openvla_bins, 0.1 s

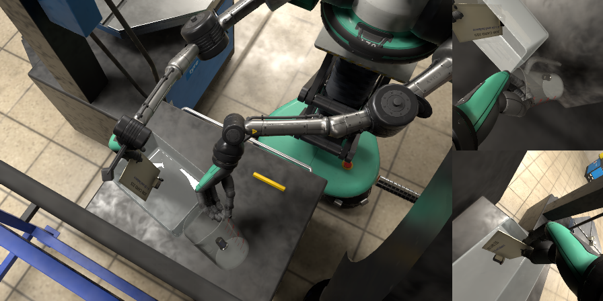R -236 19 1033, 29 41 87, -84 -32 43, 0, tips 15 42 125, 25 51 125, 4 54 125, -12 44 120, -27 50 109. L -1 152 939, 28 95 10, 77 -16 -62, 0, tips 18 -43 123, 21 -55 124, 4 -50 124, -12 -48 121, -28 -52 109. Camera 1826, -3 -39 -92

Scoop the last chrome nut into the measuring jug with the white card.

131 132 128 125 136 125 0 128 128 128 128 129 128 128 128 128 128 128 128 128 128 128 128 128 128 128 128 128 0 128 128 128 128 128 128 128 128 128 128 128 128 128 128 128
